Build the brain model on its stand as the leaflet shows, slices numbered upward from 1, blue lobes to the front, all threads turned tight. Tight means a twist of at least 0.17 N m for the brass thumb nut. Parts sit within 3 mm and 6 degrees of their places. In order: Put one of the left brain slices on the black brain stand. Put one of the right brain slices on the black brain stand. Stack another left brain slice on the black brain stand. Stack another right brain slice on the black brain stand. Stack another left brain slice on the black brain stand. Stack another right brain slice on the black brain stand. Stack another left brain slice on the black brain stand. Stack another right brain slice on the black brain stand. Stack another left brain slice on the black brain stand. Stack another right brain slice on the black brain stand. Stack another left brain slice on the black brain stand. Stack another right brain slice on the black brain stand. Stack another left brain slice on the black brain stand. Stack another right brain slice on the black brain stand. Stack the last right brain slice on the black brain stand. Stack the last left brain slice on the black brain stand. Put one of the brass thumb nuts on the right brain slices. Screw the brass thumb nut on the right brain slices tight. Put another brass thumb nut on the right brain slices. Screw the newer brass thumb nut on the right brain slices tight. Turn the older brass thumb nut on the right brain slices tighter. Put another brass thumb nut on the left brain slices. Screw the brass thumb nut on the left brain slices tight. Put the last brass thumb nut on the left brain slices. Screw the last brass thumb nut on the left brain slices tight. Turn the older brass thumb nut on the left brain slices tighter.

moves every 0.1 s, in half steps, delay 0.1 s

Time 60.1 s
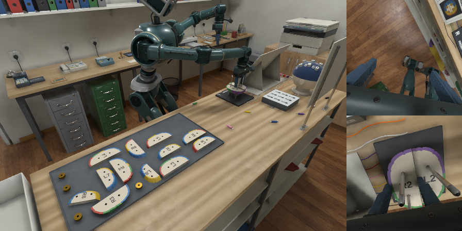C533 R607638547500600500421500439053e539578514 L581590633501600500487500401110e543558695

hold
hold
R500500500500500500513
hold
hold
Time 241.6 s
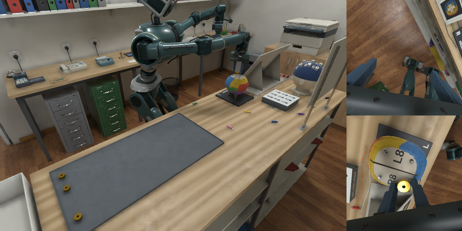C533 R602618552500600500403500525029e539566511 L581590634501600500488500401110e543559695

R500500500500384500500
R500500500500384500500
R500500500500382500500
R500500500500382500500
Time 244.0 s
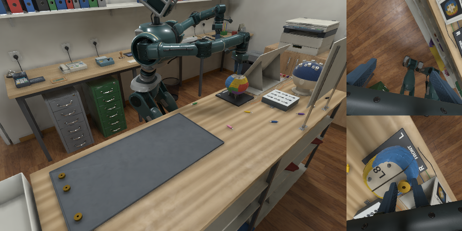C533 R602618552500600500467500594029e539568511 L581590634501600500488500401110e543559695

hold
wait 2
R502500500500500500500
R502500500500526500484
R500500500500574500500
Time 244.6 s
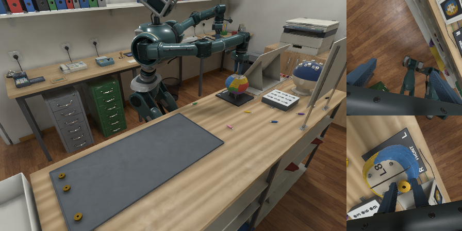C533 R602618552500600500465500594029e539568511 L581590634501600500488500401110e543559695

R498500500500606500500
R498500502500616500500
R498500500500618500500
R498500500500616500500
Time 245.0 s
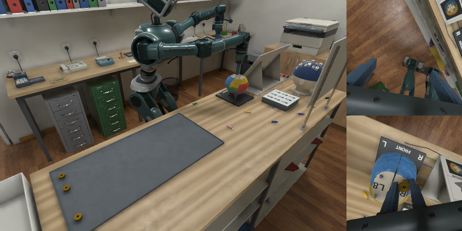C533 R602619552500600500543500590022e539568511 L581590634501600500488500401110e543559695

R498500500500616500500
R498500500500616500500
R498500500500616500500
R498500500500618500500
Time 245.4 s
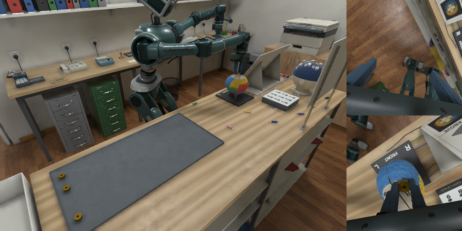C533 R602619552500600500597500524022e539568511 L581590634501600500488500401110e543559695

R498500500500618500500
R498500500500616500500
R498500500500616500500
R498500500500616500500
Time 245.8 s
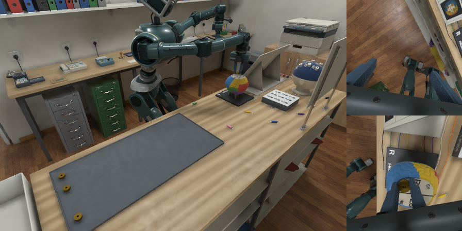C533 R602619552500600500579500439022e539568511 L581590634501600500488500401110e543559695

R498500500500616500500
R498500500500618500500
R498500500500618500500
R498500500500616500500
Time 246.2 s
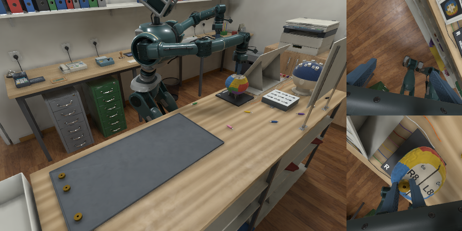C533 R602619552500600500501500400022e539567511 L581590634501600500488500401110e543559695

R498500500500616500500
R498500500500616500500
R498502502500616500500
R498502502500616500500
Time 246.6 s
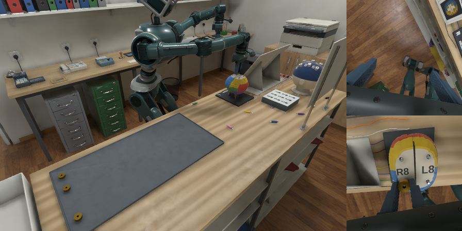C533 R602619552500600500423500436022e539567511 L581590634501600500488500401110e543559695

R498502502500618500500
R498502502500618500500
R498502502500616500500
R498502502500616500500
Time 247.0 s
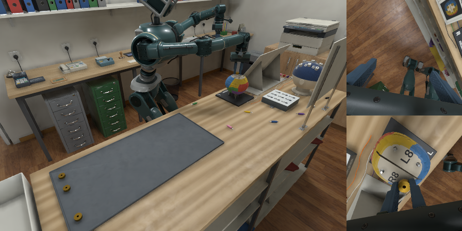C533 R602619552500600500402500521022e539566511 L581590634501600500488500401110e543559695

R498502502500590500500
R498502502500542500500
hold
hold
